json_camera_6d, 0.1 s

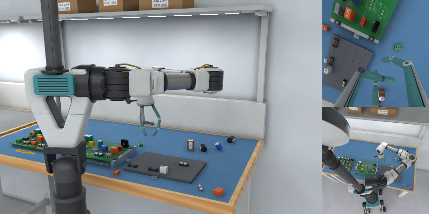R -62 133 1533, 7 98 17, 51 -18 84, 59, tips 0 53 154, 23 13 200, -23 13 200. Base. Camera 599, -2 -97 -25
{"arm": {"position": [-0.062, 0.133, 1.533], "rotation": [-0.860, -0.027, 0.510, 0.506, -0.181, 0.843], "gripper": 0.059, "thumb": [0.000, 0.053, 0.154], "index": [0.023, 0.013, 0.200], "middle": [-0.023, 0.013, 0.200]}, "base": [0.000, 0.000, 0.000]}

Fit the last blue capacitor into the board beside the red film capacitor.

{"arm": {"position": [0.014, 0.134, 1.533], "rotation": [-0.822, -0.037, 0.568, 0.555, -0.271, 0.786], "gripper": 0.058, "thumb": [0.000, 0.053, 0.154], "index": [0.024, 0.013, 0.200], "middle": [-0.024, 0.012, 0.200]}, "base": [0.000, 0.000, 0.000]}
